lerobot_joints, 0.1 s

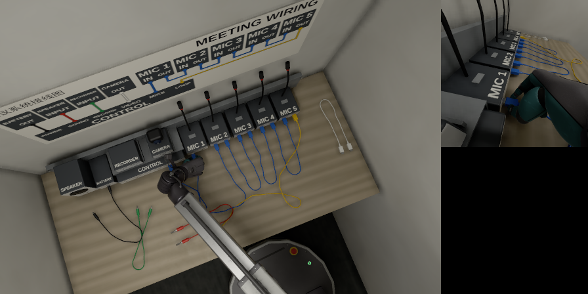R joints -19 75 314 -43 -79 143, 848 127 32, 45 -7 -89, -24 -97 -4, 0, tips 12 36 122, 17 60 122, 7 32 72, -7 28 67, -17 29 62. Torso joints 699. Base. Camera 611 104 1404, 17 -7 -98, -42 -91 0
{"j1.pos": -19.2, "j2.pos": 74.6, "j3.pos": 313.9, "j4.pos": -43.3, "j5.pos": -79.3, "j6.pos": 143.3, "grip.pos": 0, "thumb_x.pos": 11.5, "thumb_y.pos": 35.5, "thumb_z.pos": 121.5, "index_x.pos": 16.5, "index_y.pos": 60.5, "index_z.pos": 122.0, "middle_x.pos": 7.0, "middle_y.pos": 32.0, "middle_z.pos": 71.9, "ring_x.pos": -7.5, "ring_y.pos": 28.3, "ring_z.pos": 66.7, "little_x.pos": -17.2, "little_y.pos": 28.8, "little_z.pos": 62.2, "t1.pos": 698.9, "forward.pos": 0.0, "left.pos": 0.0, "turn_left.pos": 0.0}

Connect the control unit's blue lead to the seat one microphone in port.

{"j1.pos": -19.0, "j2.pos": 74.8, "j3.pos": 323.2, "j4.pos": -43.0, "j5.pos": -80.2, "j6.pos": 144.3, "grip.pos": 0, "thumb_x.pos": 18.9, "thumb_y.pos": 66.4, "thumb_z.pos": 106.4, "index_x.pos": 21.9, "index_y.pos": 28.7, "index_z.pos": 108.1, "middle_x.pos": 6.8, "middle_y.pos": 31.7, "middle_z.pos": 72.4, "ring_x.pos": -8.1, "ring_y.pos": 28.5, "ring_z.pos": 64.3, "little_x.pos": -15.5, "little_y.pos": 29.8, "little_z.pos": 63.5, "t1.pos": 698.9, "forward.pos": 0.0, "left.pos": 0.0, "turn_left.pos": 0.0}
